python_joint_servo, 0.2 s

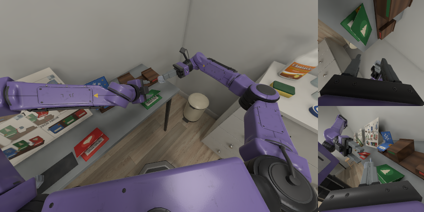R joints 83 42 90 64 16 -97 133, 573 -121 179, -24 95 -20, 94 17 -31, 0. L joints 122 36 64 127 -114 -51 30, 493 -15 179, 64 -47 -61, 72 6 70, 57. Torso joints 692. Base. Camera 120 -11 576, 55 -9 -83, -16 -99 0
right.servo_j([1.452, 0.731, 1.568, 1.118, 0.288, -1.690, 2.321])
right.gripper.move(0.000)
left.servo_j([2.128, 0.626, 1.123, 2.216, -1.982, -0.893, 0.519])
left.gripper.move(0.057)
torso.move(0.692)
base.move(0.000, 0.000, 0.000)

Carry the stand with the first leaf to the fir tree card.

right.servo_j([1.478, 0.740, 1.552, 1.060, 0.209, -1.697, 2.228])
left.servo_j([2.145, 0.355, 1.118, 2.169, -1.886, -1.319, 1.026])
